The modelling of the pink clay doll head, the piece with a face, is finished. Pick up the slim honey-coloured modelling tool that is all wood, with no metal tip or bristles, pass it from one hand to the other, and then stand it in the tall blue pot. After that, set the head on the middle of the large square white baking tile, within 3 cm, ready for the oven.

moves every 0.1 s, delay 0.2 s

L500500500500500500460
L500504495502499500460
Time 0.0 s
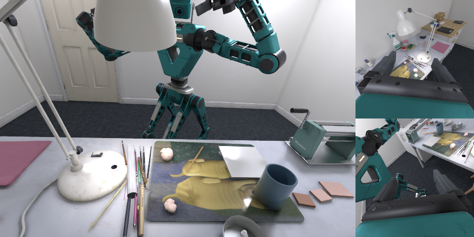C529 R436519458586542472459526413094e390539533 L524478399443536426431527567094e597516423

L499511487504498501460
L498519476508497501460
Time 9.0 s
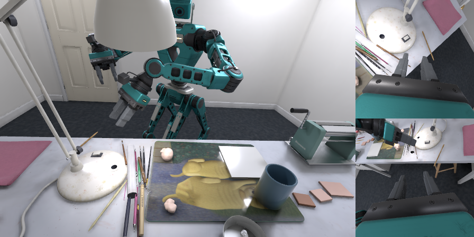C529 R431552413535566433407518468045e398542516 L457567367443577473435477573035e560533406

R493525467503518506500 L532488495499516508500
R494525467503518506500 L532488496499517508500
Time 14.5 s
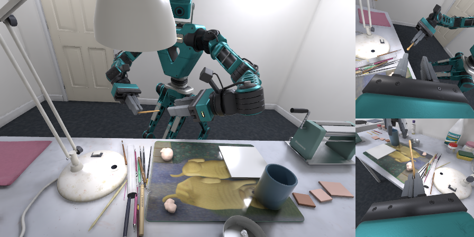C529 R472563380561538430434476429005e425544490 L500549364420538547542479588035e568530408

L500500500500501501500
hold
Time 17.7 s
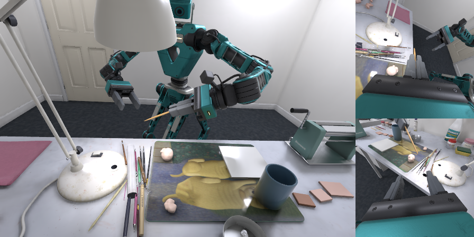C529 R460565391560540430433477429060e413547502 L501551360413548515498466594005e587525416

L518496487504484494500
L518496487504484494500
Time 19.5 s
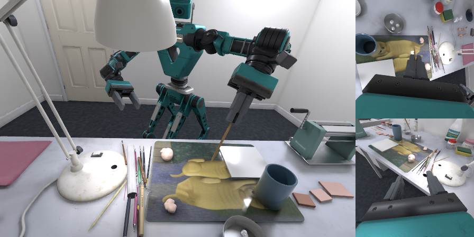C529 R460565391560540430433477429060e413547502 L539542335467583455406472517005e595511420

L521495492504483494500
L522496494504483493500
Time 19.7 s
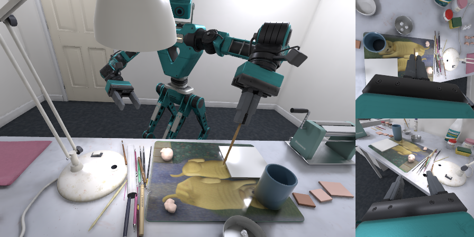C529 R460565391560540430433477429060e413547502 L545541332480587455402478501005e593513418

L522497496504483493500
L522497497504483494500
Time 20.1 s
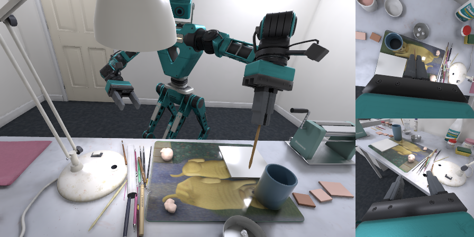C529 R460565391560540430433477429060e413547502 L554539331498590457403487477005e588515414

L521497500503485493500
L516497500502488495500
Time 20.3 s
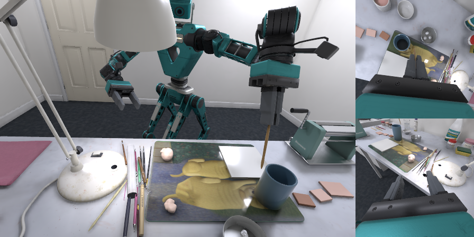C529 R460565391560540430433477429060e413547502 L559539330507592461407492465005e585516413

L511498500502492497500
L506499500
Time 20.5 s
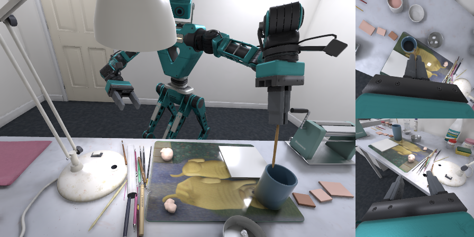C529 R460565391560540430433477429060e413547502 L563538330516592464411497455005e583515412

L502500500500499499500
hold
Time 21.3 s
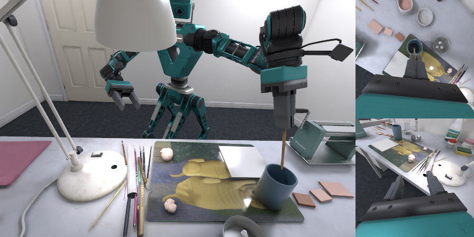C529 R460565391560540430433477429060e413547502 L566543330520592466413500450005e584517412

L504533495
L503528496
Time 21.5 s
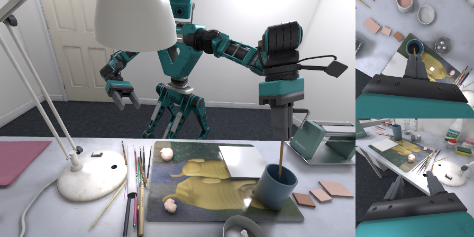C529 R460565391560540430433477429060e413547502 L567550328520592466413500450005e584518413

L502522497
L502517497
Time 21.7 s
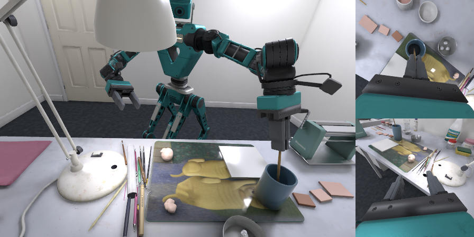C529 R460565391560540430433477429060e413547502 L568558327520592466413500450005e585520413

L501512498
L500506499
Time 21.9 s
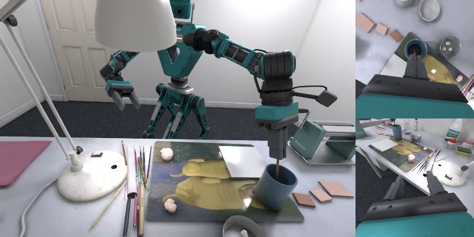C529 R460565391560540430433477429060e413547502 L568562327520592466413500450005e584521413

hold
hold
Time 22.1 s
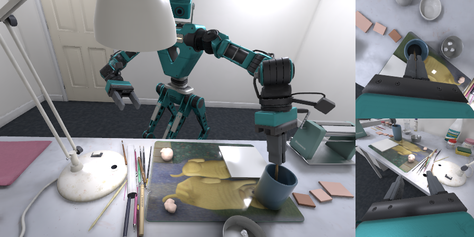C529 R460565391560540430433477429060e413547502 L569564326520592466413500450005e584521413

L500500500
hold
L500500500500500500525
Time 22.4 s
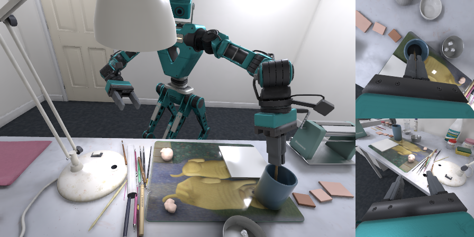C529 R460565391560540430433477429060e413547502 L569565326520592466413500450005e584521413

hold
hold
hold
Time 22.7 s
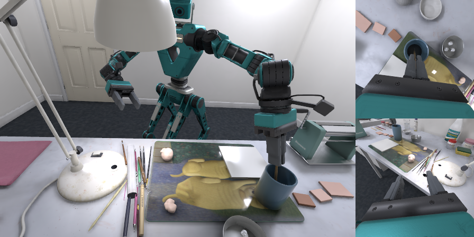C529 R460565391560540430433477429060e413547502 L569565326520592466413500450008e584521413

hold
hold
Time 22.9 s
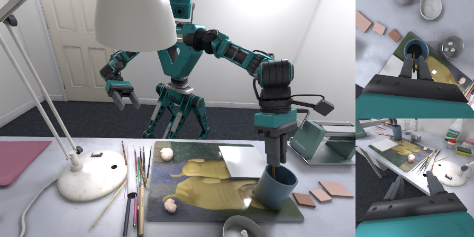C529 R460565391560540430433477429060e413547502 L569565326520592466413500450026e584521413

L499495501500500500510
L498486504
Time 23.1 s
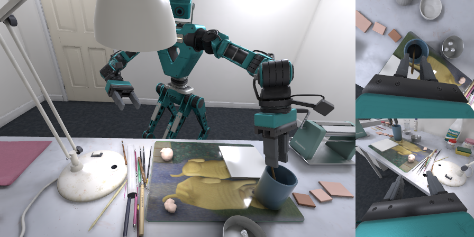C529 R460565391560540430433477429060e413547502 L569565326520592466413500450030e584521413

L494476508
L488468512
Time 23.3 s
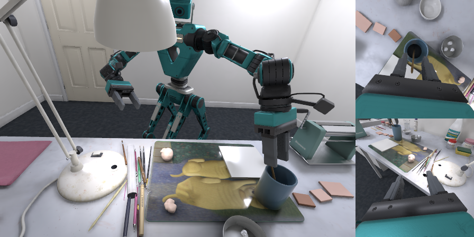C529 R460565391560540430433477429060e413547502 L568562327520592466413500450040e585521413

L478476515501502501530
L465496518501506500500
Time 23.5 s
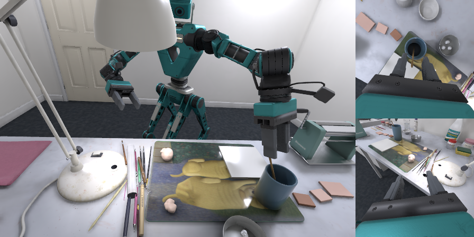C529 R460565391560540430433477429060e413547502 L565555329520592466413500450040e585519414

L456510518501507500500
L453515517501507500500
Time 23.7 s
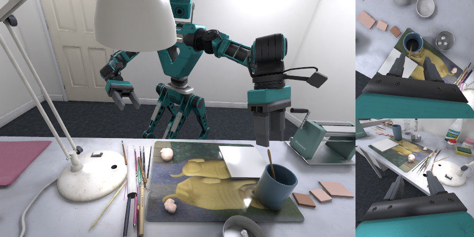C529 R460565391560540430433477429060e413547502 L558553333518592466411500454058e585519414

L454516518500507500500
L454516518500507500500
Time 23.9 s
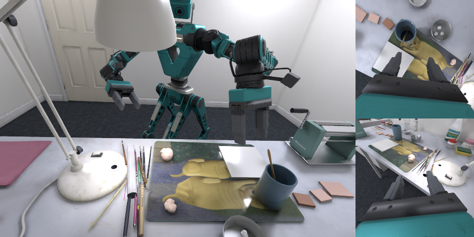C529 R460565391560540430433477429060e413547502 L545557338516592465408500460070e583521413

L454515517501507501500
L453515517501507501500
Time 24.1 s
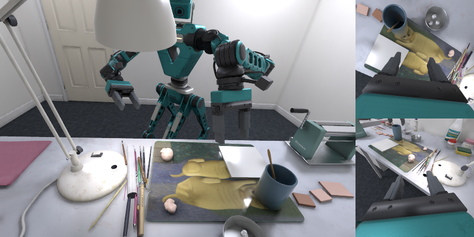C529 R460565391560540430433477429060e413547502 L537560341514592464407501464070e580524412

L454515518500507500500
L454514518500507500500
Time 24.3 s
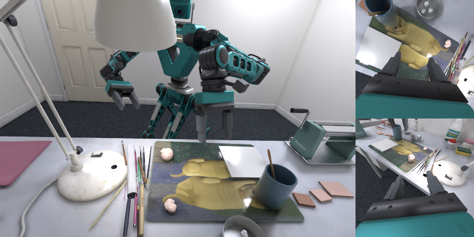C529 R460565391560540430433477429060e413547502 L526563345512593464405500469070e576527410

L455514517501507500500
L456514517501507500500
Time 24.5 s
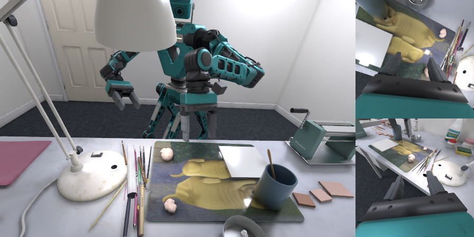C529 R460565391560540430433477429060e413547502 L516566348510593463403500474070e570531409

L463512514500506501500
L474509510500504501500
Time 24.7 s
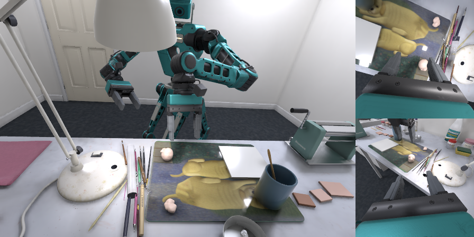C529 R460565391560540430433477429060e413547502 L506569352508593464402501479070e564534408

L485505506500502500500
L493503503500501500500
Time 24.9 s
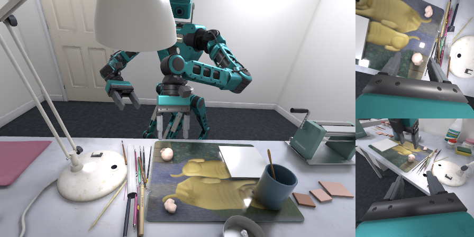C529 R460565391560540430433477429060e413547502 L499572355506593463401500483070e560535407

L497501501
hold
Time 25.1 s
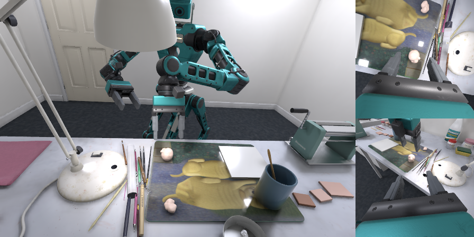C529 R460565391560540430433477429060e413547502 L498572355506593463401500483070e559536407

hold
hold
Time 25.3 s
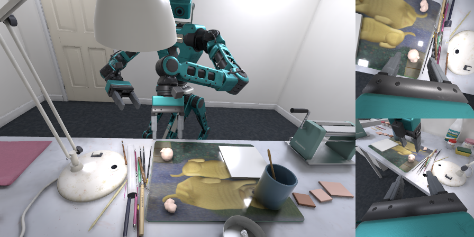C529 R460565391560540430433477429060e413547502 L498572355506593463401500484070e559536407

L501510498502500500497
L500521497504500500496
L499531497504500501500
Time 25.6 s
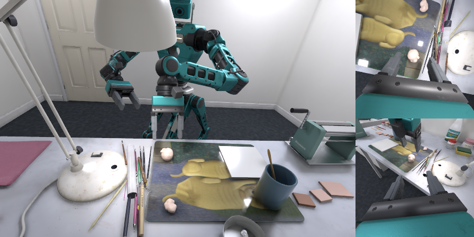C529 R460565391560540430433477429060e413547502 L498573355506593463401500484070e559536407

L500536497502500501500
L500531498501500500497
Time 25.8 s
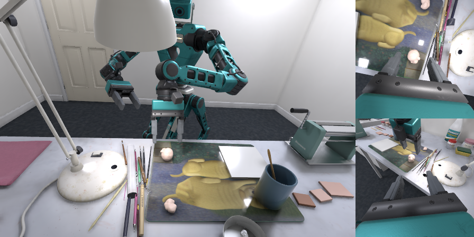C529 R460565391560540430433477429060e413547502 L498578354506594467401500483066e558538408

L500522499
L500511500500500500497
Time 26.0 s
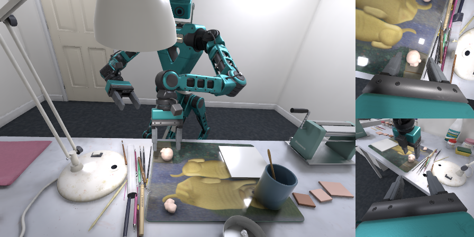C529 R460565391560540430433477429060e413547502 L498587354505595468401500483063e557540409

hold
L500500500500500500497
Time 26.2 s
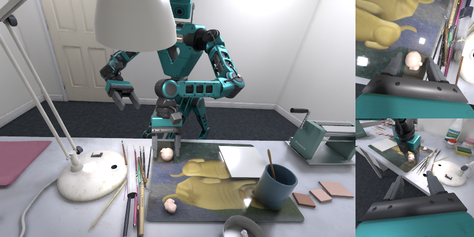C529 R460565391560540430433477429060e413547502 L498591353506595468401500483060e557541410

hold
L500500500500500500497
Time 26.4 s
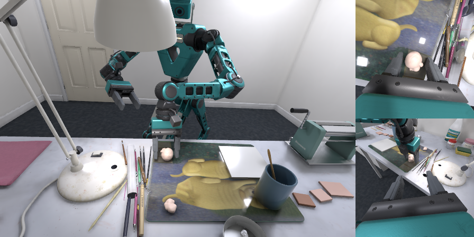C529 R460565391560540430433477429060e413547502 L498591353505595468401500483057e557541410

hold
L500499500500500500497
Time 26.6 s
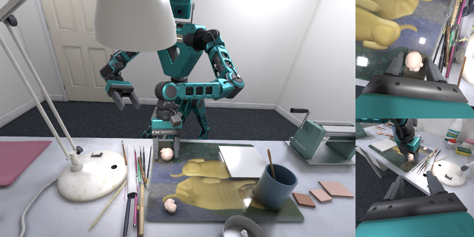C529 R460565391560540430433477429060e413547502 L498591353506595468401500483054e557541410

hold
L500500500500500500497
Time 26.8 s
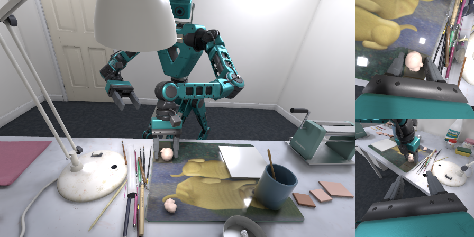C529 R460565391560540430433477429060e413547502 L498591353506595468401500483051e557541410

hold
L500500500500500500497
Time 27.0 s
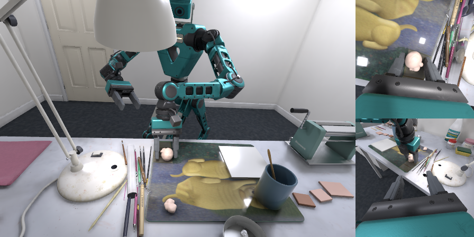C529 R460565391560540430433477429060e413547502 L498591353506595468401500483048e557541410

hold
L500500500500500500497
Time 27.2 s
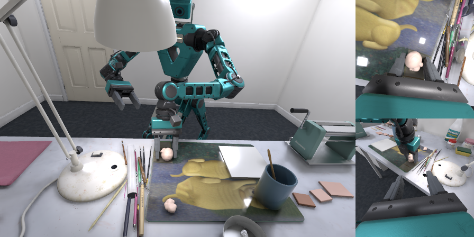C529 R460565391560540430433477429060e413547502 L498591353506595468401500483045e557541410

hold
L500500500500500500497
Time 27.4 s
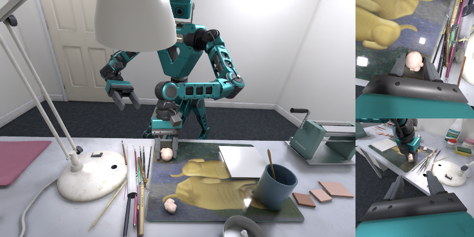C529 R460565391560540430433477429060e413547502 L498591353506595468401500483042e557541410

hold
hold
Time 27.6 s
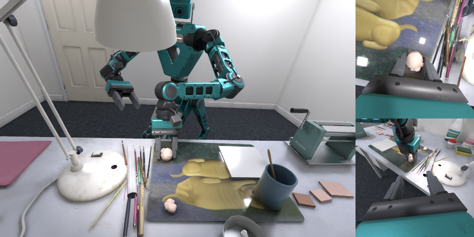C529 R460565391560540430433477429060e413547502 L498591353506595468401500483040e557541410

L500500500500500500497
hold
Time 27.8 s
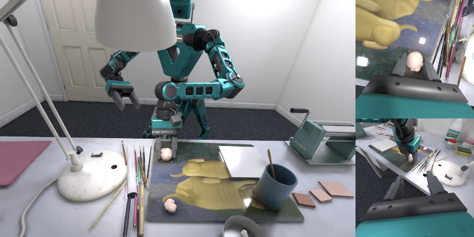C529 R460565391560540430433477429060e413547502 L498591353506595468401500483040e557541410

hold
L500490500
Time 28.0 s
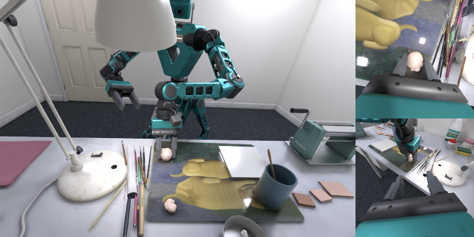C529 R460565391560540430433477429060e413547502 L498591353506595468401500483038e557541410

L502478500500498500500
L509468500500496500500
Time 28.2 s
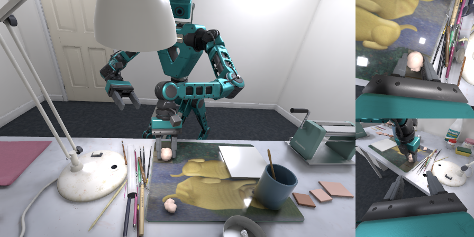C529 R460565391560540430433477429060e413547502 L498589354506595468401500483038e557541409

L519466500500495500500
L534478499500495500500
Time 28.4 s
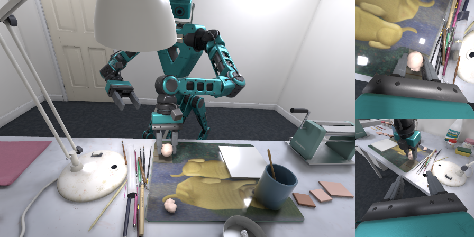C529 R460565391560540430433477429060e413547502 L500582354507595469402500480038e559538408

L548495500500495500500
R500500500 L554504500500495500500
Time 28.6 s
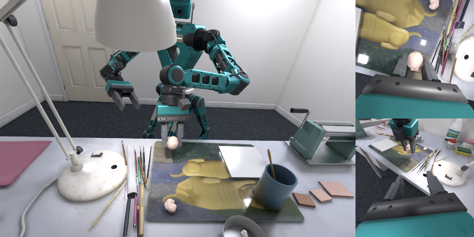C529 R460565391560540430433477429060e413547502 L507577354508595469403500477038e565536409

L554505500500495500500
L554504500500495500500
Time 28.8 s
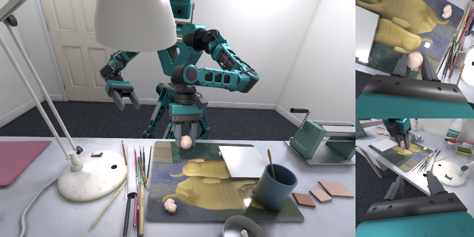C529 R460565391560540430433477429060e413547502 L519577354509595469404500473038e575533412

L554504500500495500500
L553504500500495500500
